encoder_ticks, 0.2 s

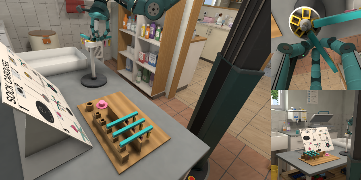R joints 15 41 74 44 -112 94, 589 -56 242, 9 0 -100, -4 -100 0, 11, tips 0 -12 152, 16 9 154, -10 6 152. Torso joints 838. Base. Camera 378 701 449, -1 -83 -56, -99 -5 9
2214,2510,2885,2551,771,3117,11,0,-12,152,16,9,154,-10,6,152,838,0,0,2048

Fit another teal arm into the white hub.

2214,2510,2886,2551,771,3118,0,0,-14,151,11,6,151,-11,6,151,838,0,0,2048
